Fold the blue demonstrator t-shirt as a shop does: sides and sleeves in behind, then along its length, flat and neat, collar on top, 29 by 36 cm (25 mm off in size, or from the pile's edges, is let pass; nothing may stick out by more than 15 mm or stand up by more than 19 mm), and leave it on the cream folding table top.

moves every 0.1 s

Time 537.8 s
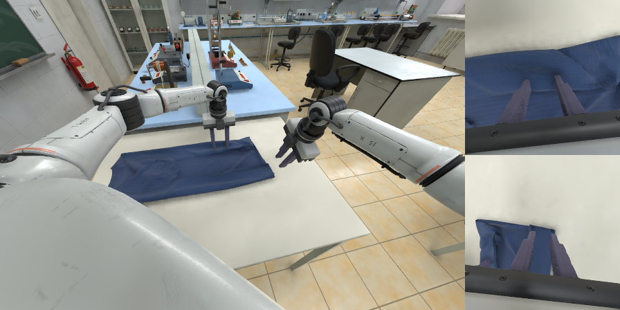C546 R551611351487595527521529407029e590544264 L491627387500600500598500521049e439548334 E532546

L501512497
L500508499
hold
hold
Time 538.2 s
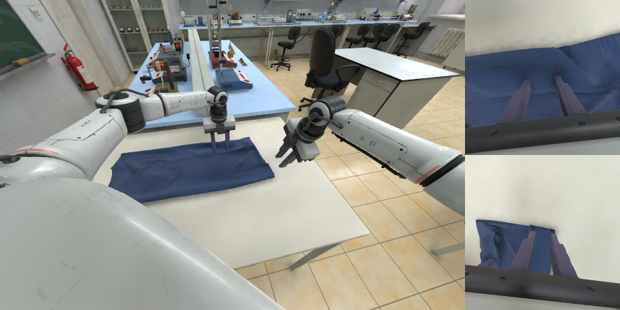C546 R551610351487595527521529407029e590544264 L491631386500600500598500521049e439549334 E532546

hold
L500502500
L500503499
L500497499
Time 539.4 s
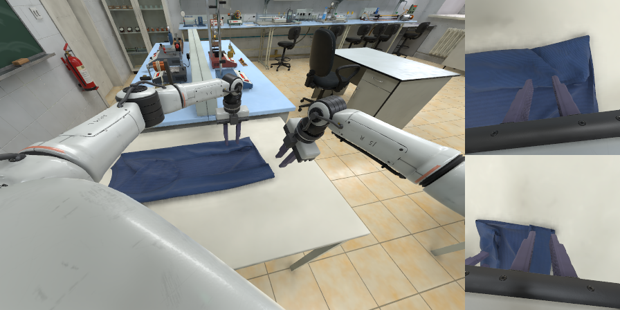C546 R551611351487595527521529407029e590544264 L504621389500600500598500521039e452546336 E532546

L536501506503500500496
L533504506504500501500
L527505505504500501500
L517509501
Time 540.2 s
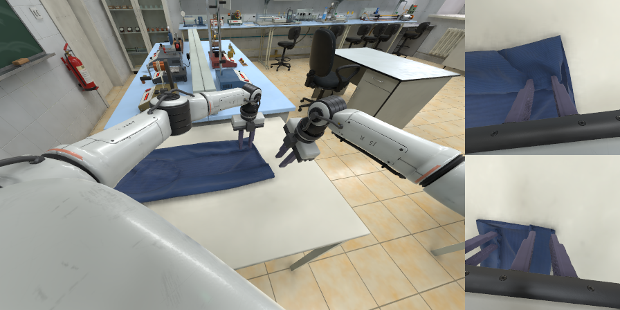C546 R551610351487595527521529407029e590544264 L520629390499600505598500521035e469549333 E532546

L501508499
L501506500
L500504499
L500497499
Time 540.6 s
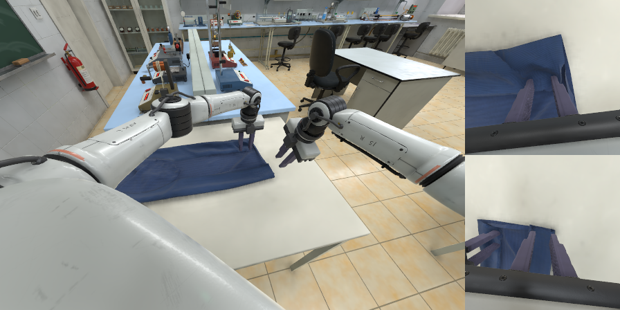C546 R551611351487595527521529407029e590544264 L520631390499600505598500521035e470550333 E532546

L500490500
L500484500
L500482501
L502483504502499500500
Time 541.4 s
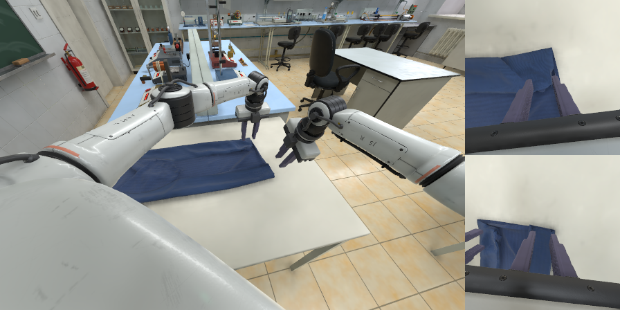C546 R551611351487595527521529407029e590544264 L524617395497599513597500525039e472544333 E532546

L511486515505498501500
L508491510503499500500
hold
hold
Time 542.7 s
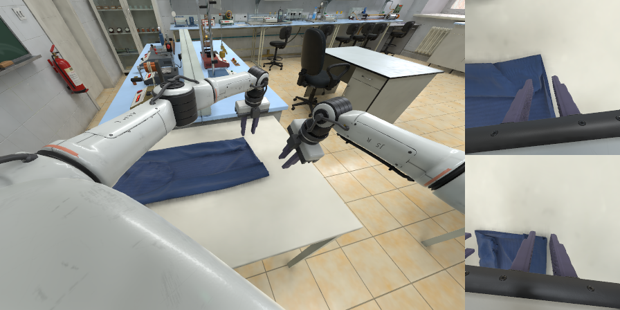C546 R554611350487595528519530406029e593544263 L522614399496598517596499529039e473542333 E532546

R502500499 L484500502 B500500485
L484500502500498500500 B500500486
R499500500 L484500502500497500500 B500500488
R497500501 L485501501500497500500 B500500491
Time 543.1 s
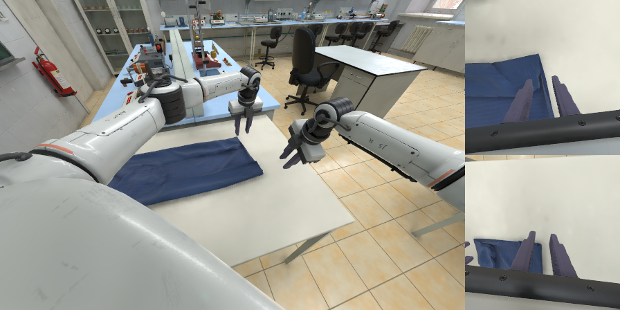C546 R554610350488595528518530406029e593544263 L515614400495598517595499532039e466542335 E532546

R495500502500499500500 L486501501 B500500494
R494500503 L489500501500499500500
R494500503500499500500 L491499501500498500500
R495500502500499500500 L493500501
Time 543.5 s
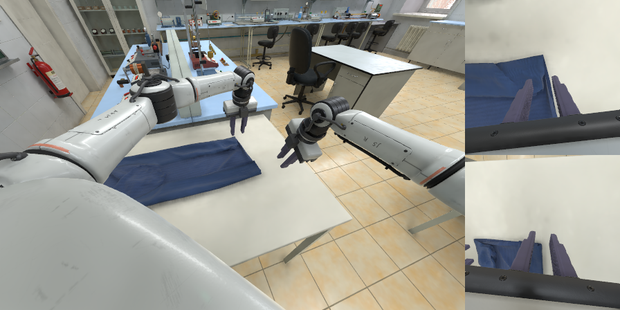C546 R552610351487595527519530406029e591544264 L510614400495598517594499535039e461542336 E532546

R497500501 L496500501
hold
hold
L500500500
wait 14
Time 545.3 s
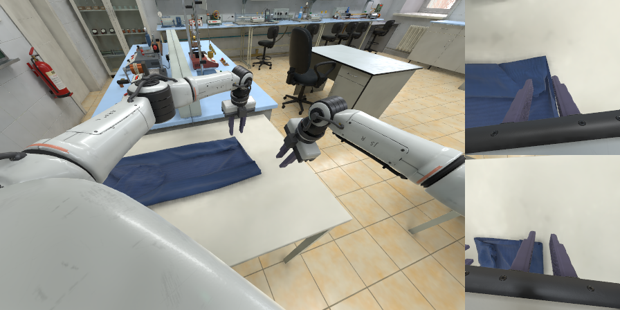C546 R551610351487595527520530407029e591544264 L509614401495598517594499535039e460542336 E532546

L501505500499503501503
L503509500498507503505
L504512500498508504500
L503511500498508504506
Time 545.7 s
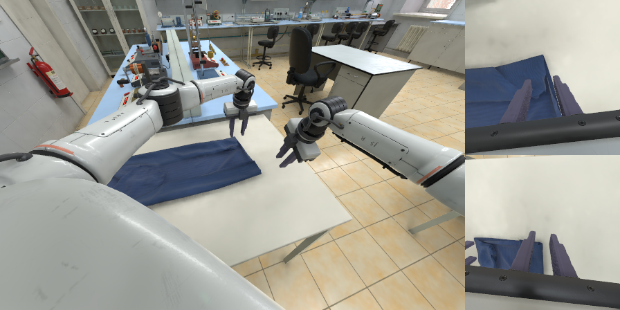C546 R551611351487595527520530407029e591544264 L510618401492599515596504526048e465543335 E532546

L502511500498508503500
L502512500498508503503
L502512500499508503500
L501512500499507503500
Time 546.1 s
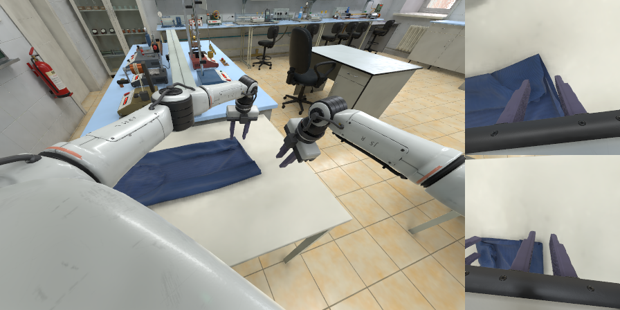C546 R551611351487595527520530407029e591544264 L511623400489599513599509514051e471546333 E532546

L500513500499504502500
L501514500
L500513500
L500512500
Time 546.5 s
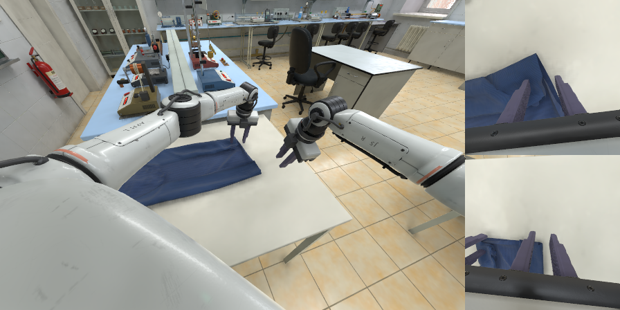C546 R551610351487595527520530407029e591544264 L511629400488599512599510512051e476549332 E532546

L500509501
L501506500
L500503500
L499503501
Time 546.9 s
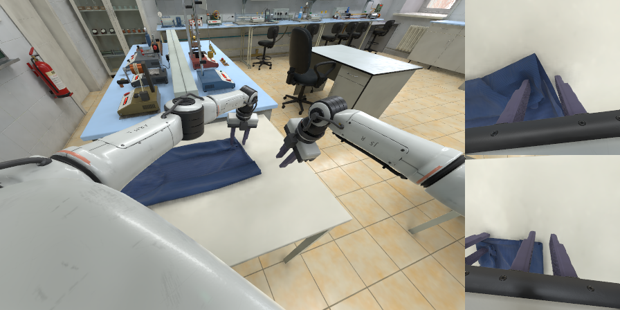C546 R551610351487595527520530407029e591544264 L511631400488599513599510512051e478550331 E532546

hold
L501500500500500500497
L500500500500500501500
L499500500500500501494
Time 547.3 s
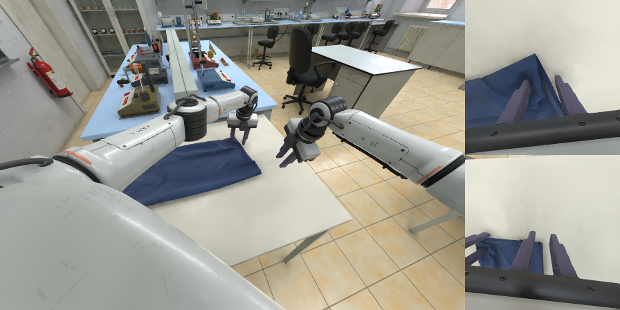C546 R551610351487595527520530407029e591544264 L511632401488598513599511512049e479551330 E532546

L498500499500500501500
L498500500500500501497
L498500500500500501500
L499500500500500501497
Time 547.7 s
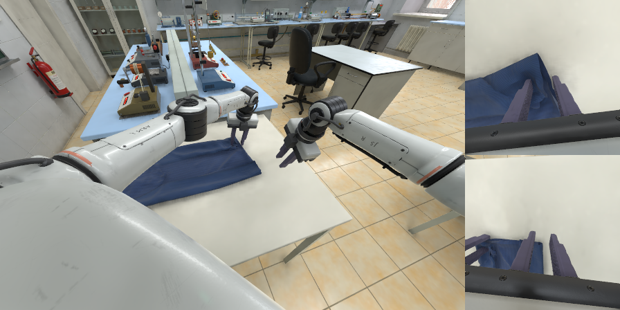C546 R551610351487595527520530407029e591544264 L510632400486598513598512512038e479551330 E532546

L498500500
L498500500500500501497
L497500500500500502500
L499500500500500501497
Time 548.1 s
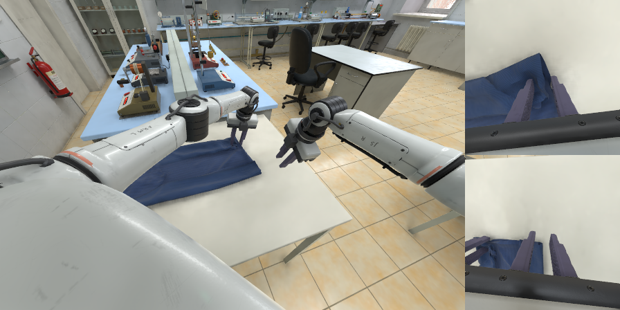C546 R551610351487595527520530407029e591544264 L509632400484598513598514512032e480551330 E532546

L499500500500499501500
L499501500500499501497
L499501499500500501500
L498500500500500501497
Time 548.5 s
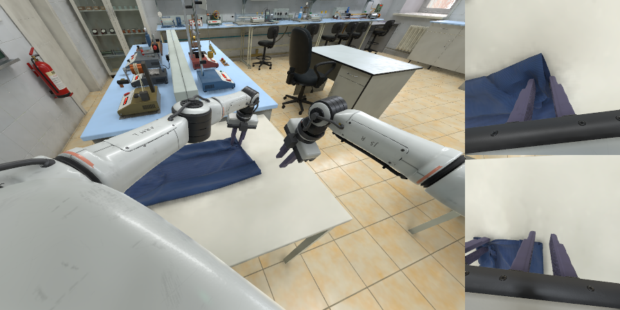C546 R551610351487595527520530407029e591544264 L509632400483598512598516513027e482551329 E532546

L498500500500500501500
L499500500500500501500
L499500500500500501500
hold
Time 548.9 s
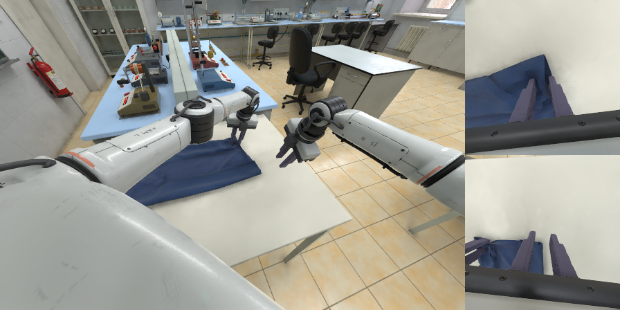C546 R551610351487595527520530407029e591544264 L508632400481597512598517513027e484551328 E532546

hold
L499501500500500501497
L499501500500500501494
L498501499500500502500
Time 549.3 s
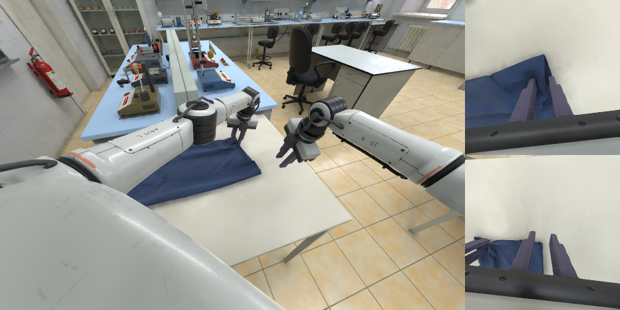C546 R551610351487595527520530407029e591544264 L508632400480597513597518513021e485551327 E532546

L497501499500500502490
L498500500500499502500
L498501500501499501495
L498501500500500501500
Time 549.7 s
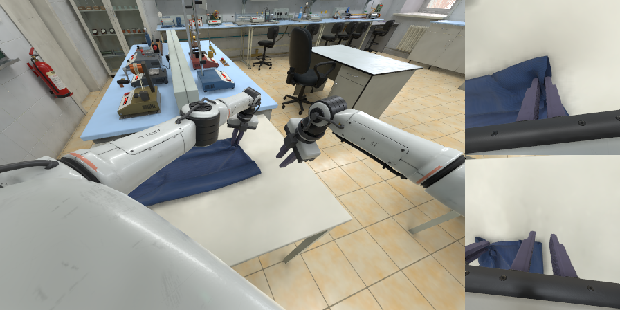C546 R551610351487595527520530407029e591544264 L507632400478597513597520514013e487551327 E532546

L497501500500500501496e489500504
L497501500e485498507
L497502500e487499505
L497502500e490500503
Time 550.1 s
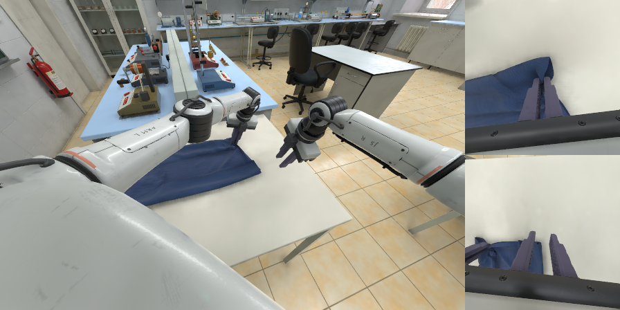C546 R551610351487595527520530407029e591544264 L506631400477596513597521514008e483551329 E532546

L498502499e492502502
L498501500e494500501
L498501500
L499500500
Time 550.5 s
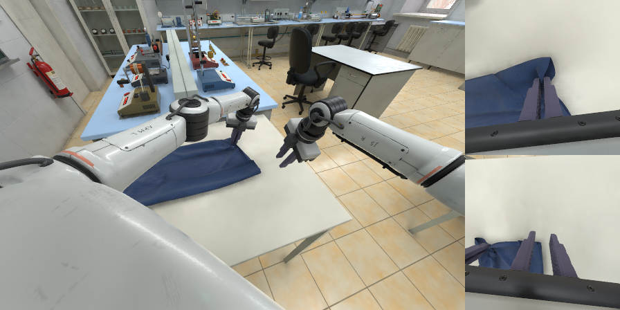C546 R551610351487595527520530407029e591544264 L505631400477596513597521514008e480550330 E532546

L499499500
L499499500500500499495
hold
hold
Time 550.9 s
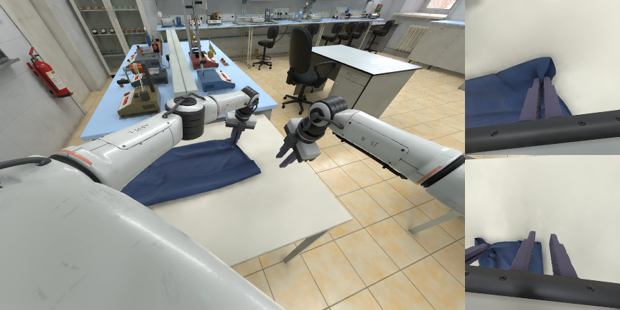C546 R551610351487595527520530407029e591544264 L505631400478597513597520514006e478550331 E532546

hold
hold
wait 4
L500497500500499499500
L499493500500498498500
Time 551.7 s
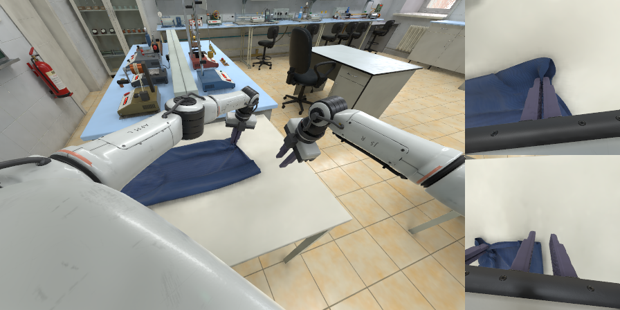C546 R551610351487595527520530407029e591544264 L505630400478597513597520514005e477550331 E532546

L498492500500497497500
L499492499500497496500
L500491499500497496500
L499491499501497496500
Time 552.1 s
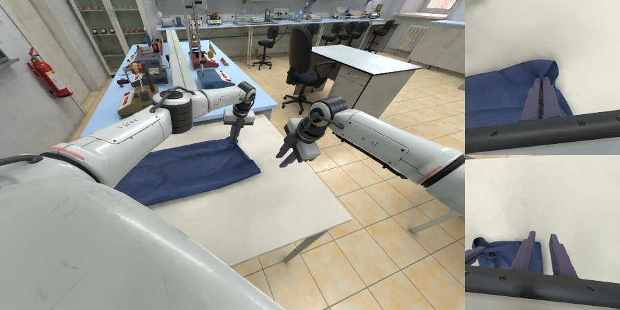C546 R551610351487595527520530407029e591544264 L505627400483598513597515519005e470547334 E532546

L499491499501497497500
L498492500500497497500
L499495500
hold
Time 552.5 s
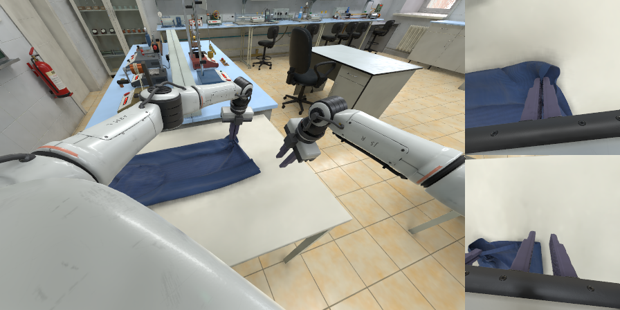C546 R551610351487595527520530407029e591544264 L504623399486598513597510522005e465546335 E532546

hold
hold
L500505500500502500500
L500509500499504500500
L500510500499504500500
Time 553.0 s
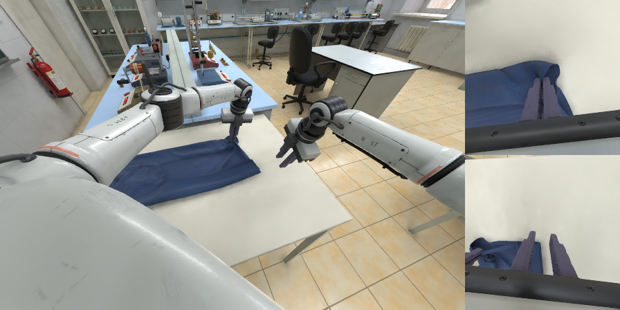C546 R551610351487595527520530407029e591544264 L504625399487598513598511519005e465546335 E532546

L501508500499504499510
L502504500499503499509
L504501501500501500521
L507499501
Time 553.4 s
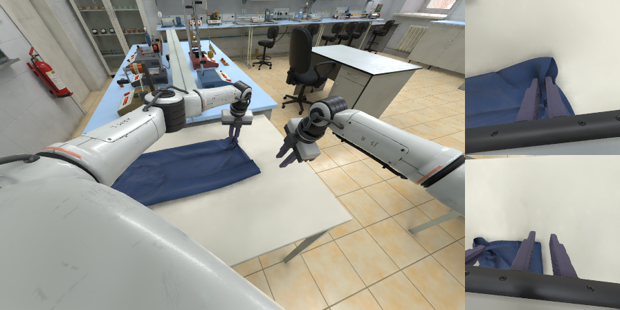C546 R551610351487595527520530407029e591544264 L505627399488599512598510515014e467548334 E532546

L507499501500500500524
L507499500
L507499500500500500529
L507499501
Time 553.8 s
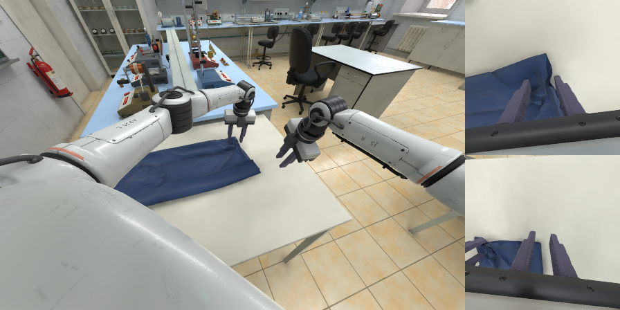C546 R551610351487595527520530407029e591544264 L508627400488599512598510515053e471548333 E532546

L505500501
L503503500
L500507500
L500509500
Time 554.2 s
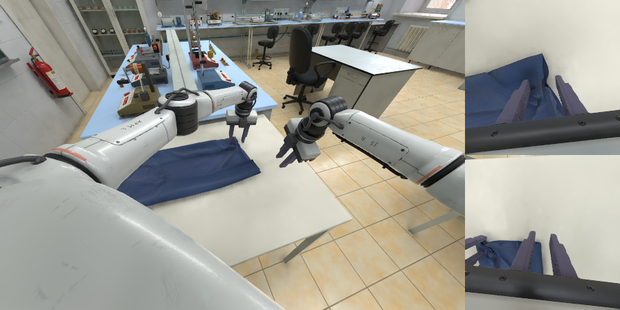C546 R551610351487595527520530407029e591544264 L510628400488599512598510515052e474548332 E532546

L500509500
L500507500
L500504500
L500503500
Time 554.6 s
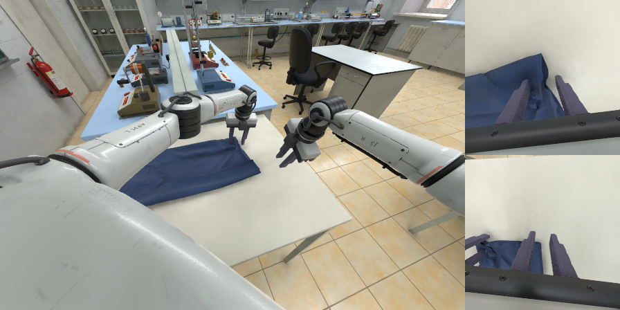C546 R551610351487595527520530407029e591544264 L510631400488599512598510515052e476550331 E532546

L500502500500500500495
L499501500
L498500500500500501491
L497500500500500502500
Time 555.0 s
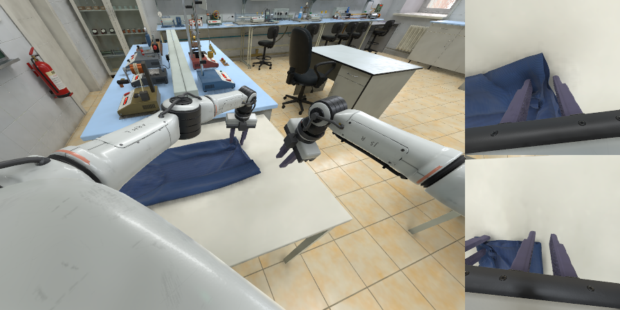C546 R551610351487595527520530407029e591544264 L509632400487598512598511515043e476550331 E532546

L498500500500500502495
L498500500
L497500500500499501497
L497500500500499502500
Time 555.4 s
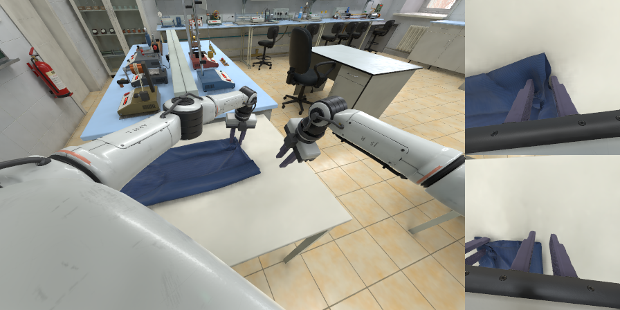C546 R551610351487595527520530407029e591544264 L508632400485598512598513516035e477550331 E532546

L498500499500500502496
L498501499500500502500
L497501500500500502496
L497501500499500502500
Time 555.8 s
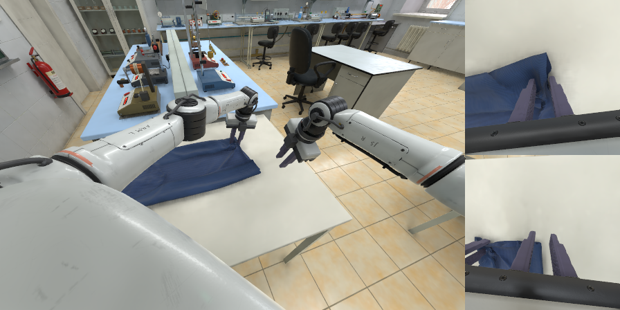C546 R551610351487595527520530407029e591544264 L507632400482598512597516516028e479550330 E532546

L497501500499500502497
L497501500500499502500
L498501500500499502497
L498501500
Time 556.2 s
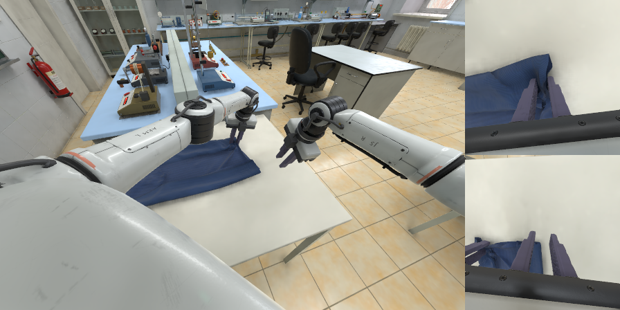C546 R551610351487595527520530407029e591544264 L506632400480597511597518517022e485551328 E532546

Le498500500
hold
hold
hold
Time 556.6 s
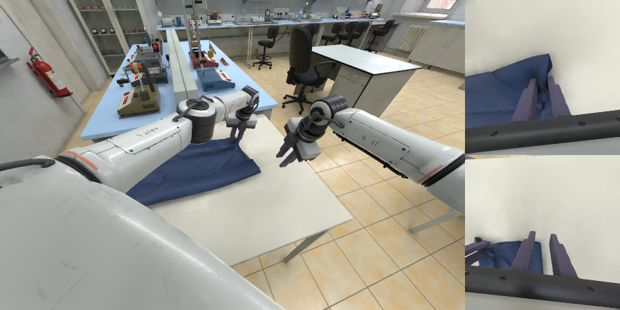C546 R551610351487595527520530407029e591543264 L506631399479597511597519517022e484550328 E532546

L499501500500500500503
Le500500499
hold
hold
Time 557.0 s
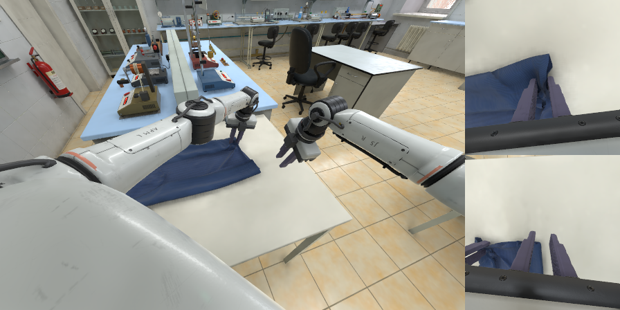C546 R551610351487595527520530407029e591544264 L506632400479597511597519517024e484551328 E532546

hold
L501501500500500500497
L501501500500500500490
L501501500500500500490
L501501500500501500490
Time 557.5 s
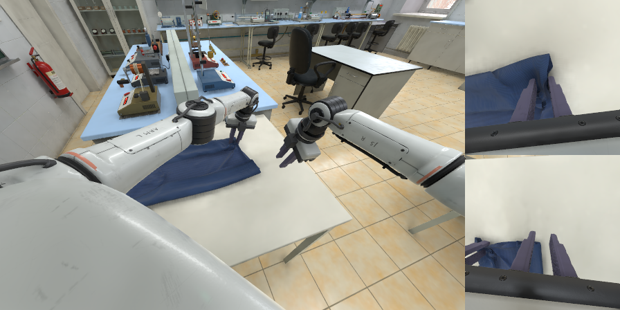C546 R551611351487595527520530407029e591544264 L506632400479597511597519517025e485551328 E532546

L501501500500500500508
L501500500500500500500
hold
hold
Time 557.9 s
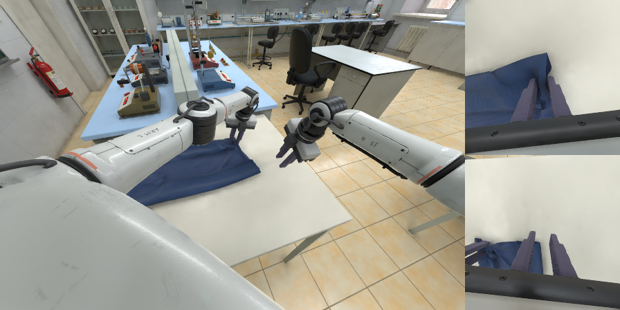C546 R551610351487595527520530407029e591544264 L506632399479597511597519516024e485551328 E532546

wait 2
L501501500500500500497
L500501500
L499501500500500501496
L499502500500500501492
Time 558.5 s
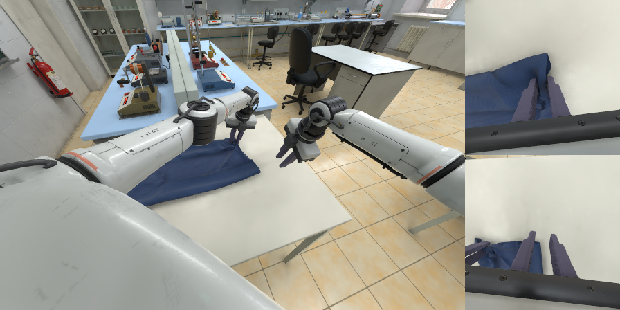C546 R551610351487595527520530407029e591544264 L506632399479597511597520516020e486551327 E532546

L498501500
L497501500500500501495
hold
L498501500500500500497e493501504
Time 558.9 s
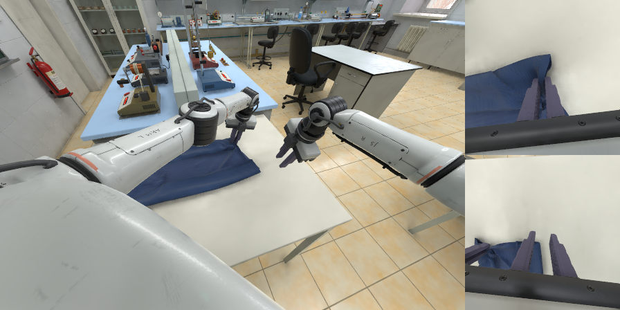C546 R551610351487595527520530407029e591544264 L505632399477597511596521516011e486551327 E532546

L498501500e491500506
L498501500e491501505
L497501500e493501504
Le495501503
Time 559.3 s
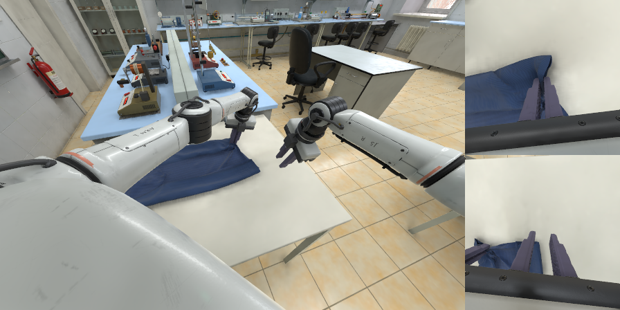C546 R551611351487595527520530407029e591544264 L504632399478597511597520516008e482551329 E532546

hold
hold
hold
hold
L499499500500499498500
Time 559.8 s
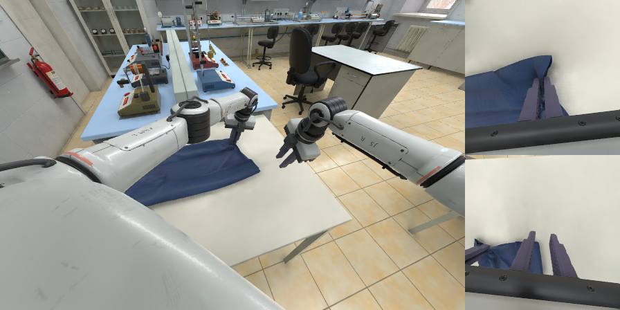C546 R551611351487595527520530407029e591544264 L504632399478597511597520516008e481552329 E532546

L499496500501497496500
L499493500501497495500
L499491500501497496500e478492508
L499490500500497496500
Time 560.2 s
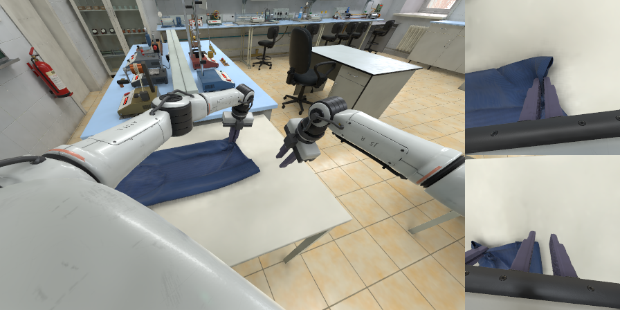C546 R551611351487595527520530407029e591544264 L504629399483598511597514521008e470549333 E532546

L499489500500497495500
L498489499501497495500
L498489500501498496500
L499493500500499497500
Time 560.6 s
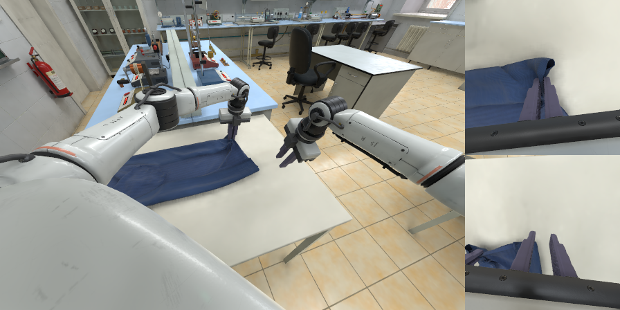C546 R551610351487595527520530407029e591544264 L503624399489599512597507525008e462547335 E532546

hold
L500500500
hold
hold
R497501501501493498503 L500500500501500498500
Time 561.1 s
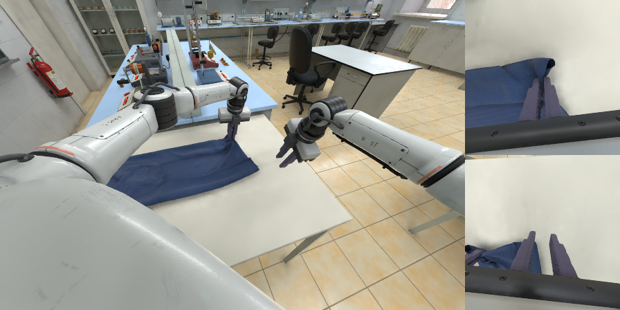C546 R551611351487595527520530407029e591544264 L503624399490599512597507525008e461546335 E532546

R495502502502486496504 L500500500503500495500
R494502502502484495500 L499501500503500493500
R494502502502484495500 L500500500503500493500
R494502502502484495500 L500500500503500493500
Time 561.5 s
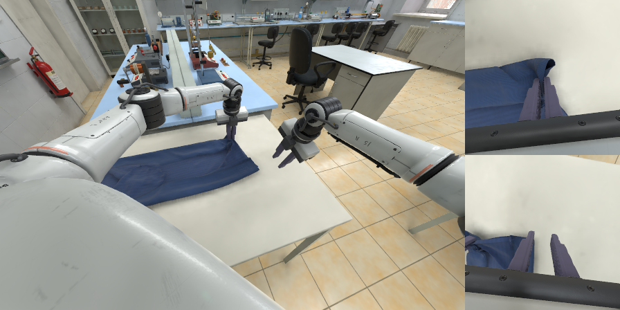C546 R549611352487595527542530415033e589544265 L503624399499599516597497525008e451547336 E532546

R494502502502484496500 L500500499503500494500
R494502502503485496500 L500500499503500494500
R494502502503485495504 L500500500503500493500
R493502502502484495500 L500500500503500493500
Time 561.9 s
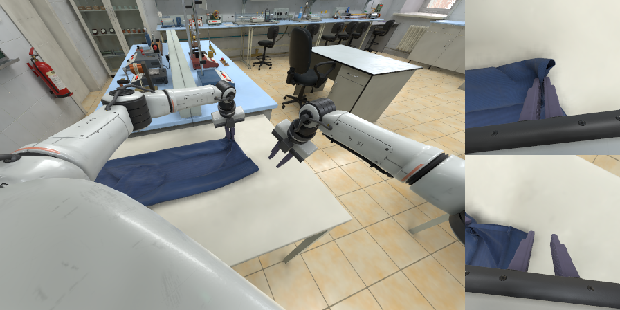C546 R546612353487595528563529428033e586544266 L503624399508597521596487525008e442548335 E532546

R493501502502484495505 L500500500503501494500
R494502502502484496500 L500500500503501494500
R495502502502484496500 L500499500503500493500
R494502502502484495500 L500499500503500493500
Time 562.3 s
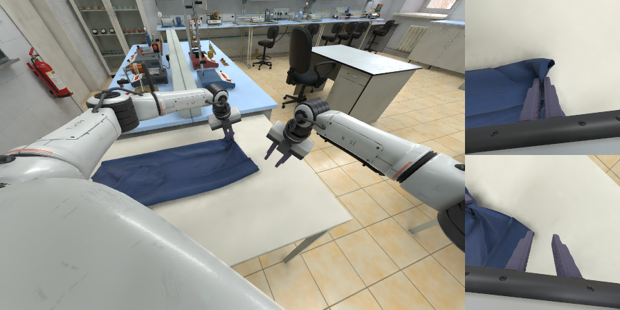C546 R544613354487595527581526447038e584544267 L503624399518595526594476523008e434548333 E532546

R493502502503484495500 L499500499503500494500
R494501502503485496500 L500500499503500494500
R494502502502485496503 L500499500503500494500
R494502502502484495500 L500499500502500496500
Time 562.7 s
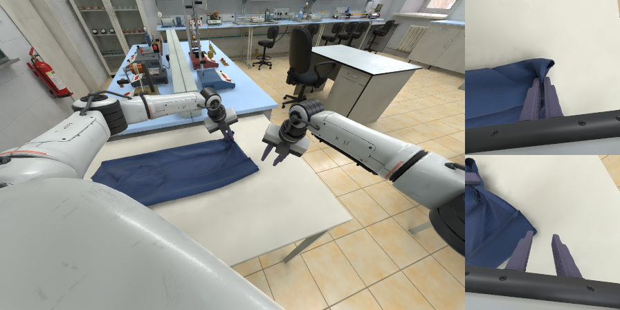C546 R541614355487595528593522469038e582544268 L503624399526592530592467522008e428549331 E532546

R493502502502484495504
R494502502502484495500
R494502502502485496500
R494502502502485496500
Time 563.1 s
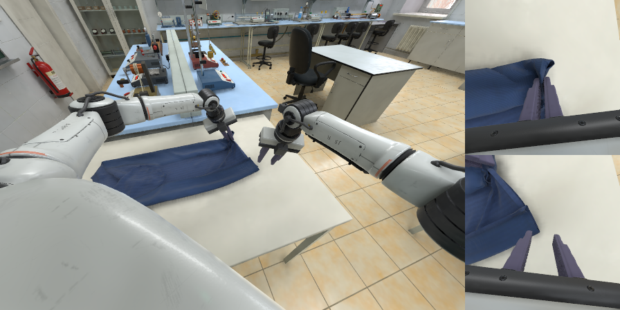C546 R538615356487595528599515493042e579544269 L503623399527591531591465522008e427549331 E532546

R494502502502484495503
R494502502503484495500
R494502502503484496500
R494502502502484496500
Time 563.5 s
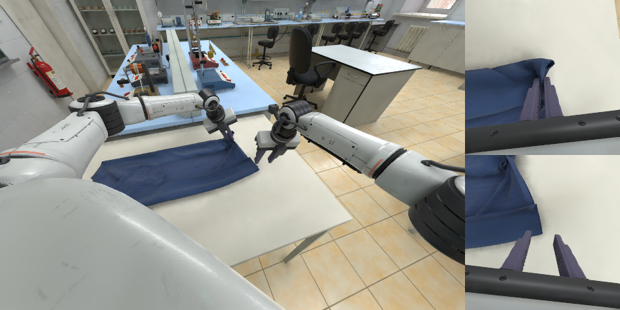C546 R535616356487595528598508518045e576545270 L503623399527591531591465522008e427549331 E532546

R494502502502486496500
R496501501501491497500
hold
hold
